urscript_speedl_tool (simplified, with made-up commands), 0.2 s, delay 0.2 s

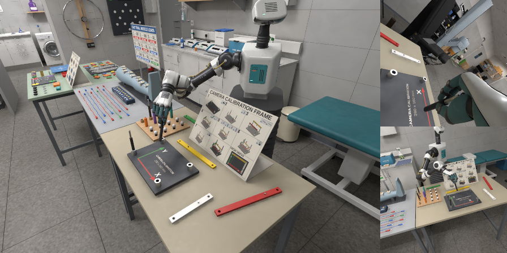R -140 468 826, -23 93 -29, -4 -31 -95, 4, tips 17 40 124, 22 59 123, 4 59 122, -10 40 66, -21 39 60. Base. Camera 1466, -2 52 86, 100 4 0

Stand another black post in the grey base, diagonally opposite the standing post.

speedl(in_tool([0.000, 0.000, 0.000, 0.00, 0.00, 0.00]), a=5)
rq_move(255)
set_thumb([0.000, 0.000, 0.000])
set_index([0.000, 0.000, 0.000])
set_middle([0.000, 0.000, 0.000])
set_ring([0.000, 0.000, 0.000])
set_little([0.000, 0.000, 0.000])
set_base([0.009, -0.009, 0.46])
